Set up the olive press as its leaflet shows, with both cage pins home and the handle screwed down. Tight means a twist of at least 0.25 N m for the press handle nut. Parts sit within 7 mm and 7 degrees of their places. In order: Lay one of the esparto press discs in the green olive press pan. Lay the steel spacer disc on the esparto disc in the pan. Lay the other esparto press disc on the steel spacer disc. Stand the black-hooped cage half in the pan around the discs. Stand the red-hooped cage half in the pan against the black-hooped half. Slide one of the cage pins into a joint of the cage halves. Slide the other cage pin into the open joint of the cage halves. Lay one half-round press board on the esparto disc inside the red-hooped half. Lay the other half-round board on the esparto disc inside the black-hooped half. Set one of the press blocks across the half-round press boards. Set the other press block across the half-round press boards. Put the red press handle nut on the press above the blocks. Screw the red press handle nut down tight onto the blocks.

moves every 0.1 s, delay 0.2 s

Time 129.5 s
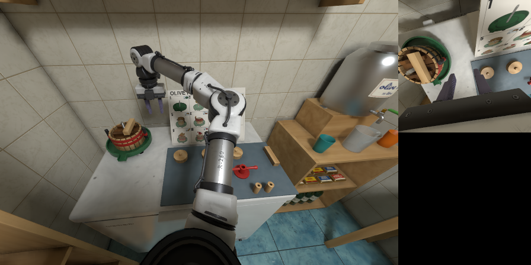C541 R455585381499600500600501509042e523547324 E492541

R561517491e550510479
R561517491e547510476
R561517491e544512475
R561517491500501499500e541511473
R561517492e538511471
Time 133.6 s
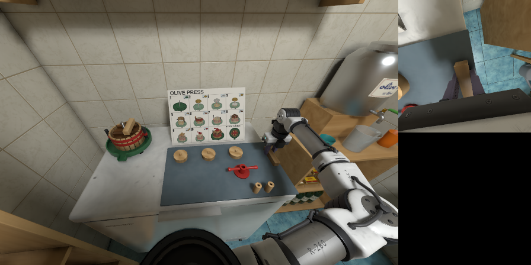C541 R590633361500600501600500507025e582577270 E492541

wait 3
R496486500500498500500e500490499
R489473500500494500500e499481502
R471467502500486500500
R453473503499479500500
R441475506500473500500
R438480505500471500500e495490512
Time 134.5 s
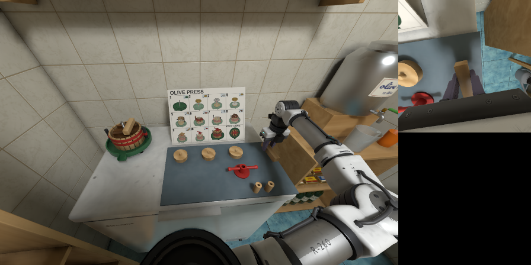C541 R579622362500600501597500524025e581570271 E492541

R436484505500470500500e493490517
R436486505499470500500e491492521
R436487505499471501500e489494524
R436487505500471501500e487493526
R436487505500470500500e485494528
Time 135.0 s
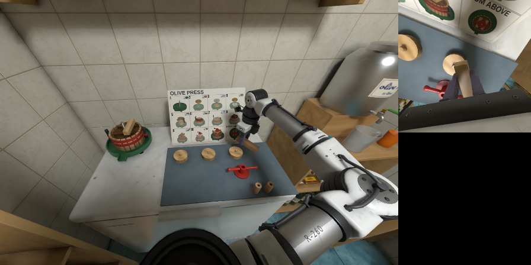C541 R550615364501600500575499566025e579567278 E492541

R436486505500470500500e482494531
R436486505500470500500e479495533
R436487505500471500500e476492533
R436487505500471500500e473493534
R436487505500470500500e470495535
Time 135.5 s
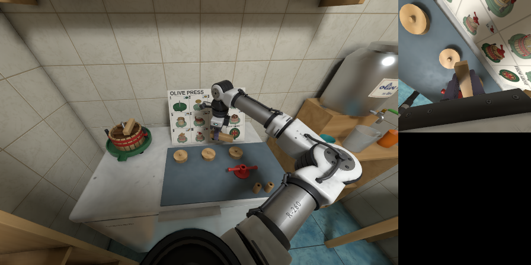C541 R517608367500600501532499595025e571564292 E492541

R437486505500470501500e466495535
R436486505500470501500e462492534
R436486505500471500500e459493533
R436487505500471500500e455493532
R437487505500471500500e452495530
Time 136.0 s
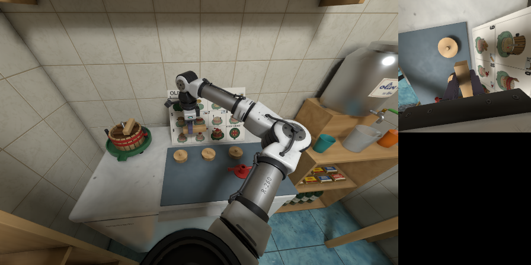C541 R481600370500600500475500597025e550560314 E492541

R437487505500470500500e449494527
R436486505501470500500e448494523
R436486505501470500500e445494520
R436487505500471501500e442494517
R436487505500471500500e440493512
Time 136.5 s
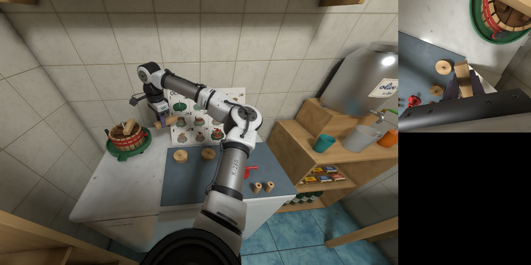C541 R452594372500600500433500574025e530557325 E492541

R436487505501471500500e437494508
R436487505501470500500e434496504
R436491506501470501500e432497500
R436498506501471501500e432498494
R442511505501473500500
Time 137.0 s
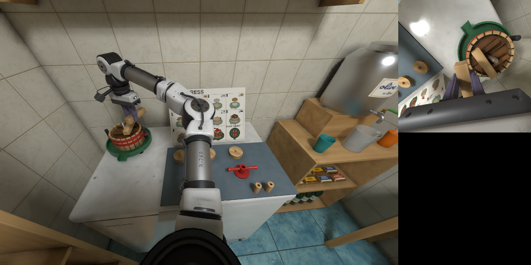C541 R419587375500600500405500530025e498554331 E492541

R451522505501477500500
R469529504501486500500
R485529503501493501500
R497519502
hold
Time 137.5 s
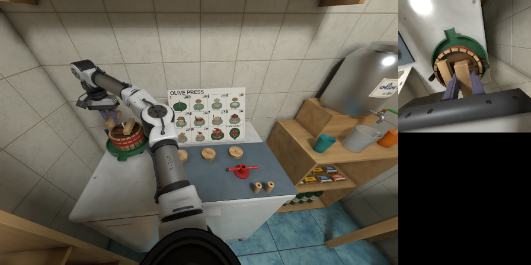C541 R395597377500600500400500492025e469559328 E492541

hold
hold
hold
R502505498498500499500
R503511496497500498500
R503516497
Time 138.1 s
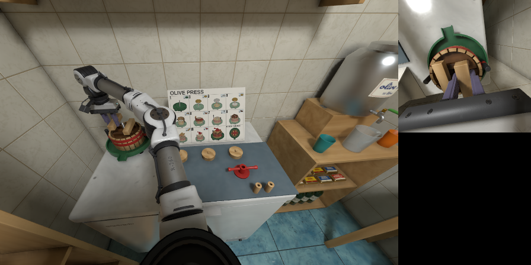C541 R395599377500600500400500492025e469560329 E492541

R502516499e505505503
R501513500
R500509500
R500505500
R500502500
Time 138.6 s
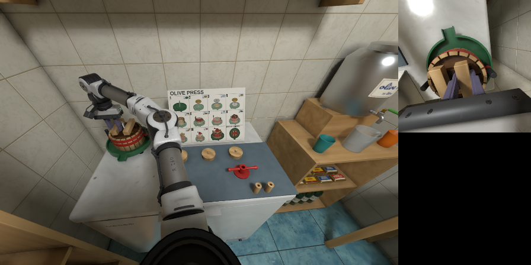C541 R396607376501600498400501492025e471564330 E492541

hold
hold
R500501500500500500513
hold
hold
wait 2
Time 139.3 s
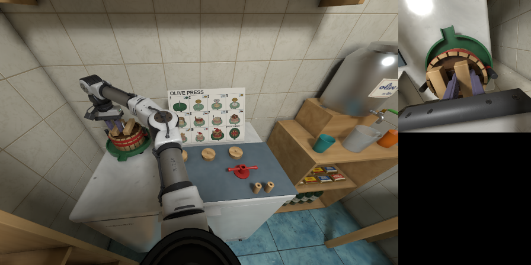C541 R396607376501600499400501492025e471564330 E492541

hold
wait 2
R500485500
R503472499500501500508
R519469495500506500500
R538478490500511500500e546488508
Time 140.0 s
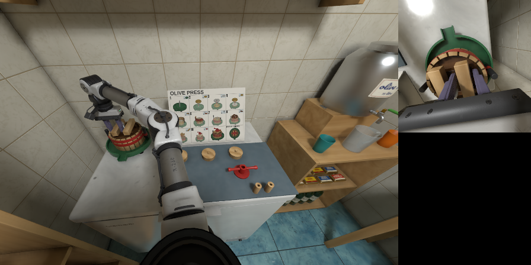C541 R396606376501600498400501492038e471564330 E492541

R554490487500516500500e565493510
R560500484500518500500e571500507
R561507483499518499500e571503501
R561510483499518499500e568494494
R562511483499518499500e567490488
